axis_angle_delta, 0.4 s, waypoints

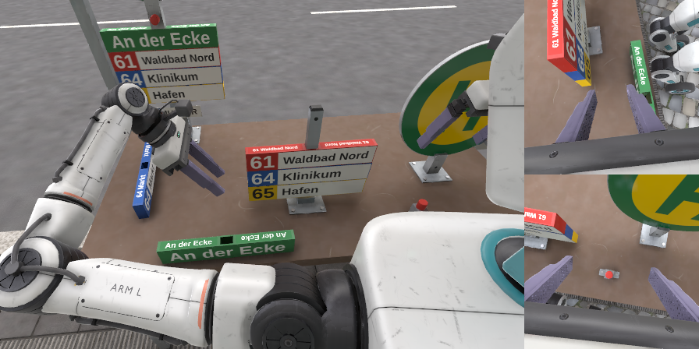R 467 -134 266, 34 10 -94, 19 -98 -4, 128. L 385 400 190, 9 -53 -84, -99 -16 -1, 51. Base. Camera -77 256 664, 72 6 -69, 7 -100 -2

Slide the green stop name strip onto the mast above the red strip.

right position: 0.0 0.0 0.0; rotation: -0.80 -0.51 -0.31 0.1
left position: -8.9 4.1 -11.2; rotation: -0.94 0.27 0.22 1.3
base: 0.0 0.0 0.0
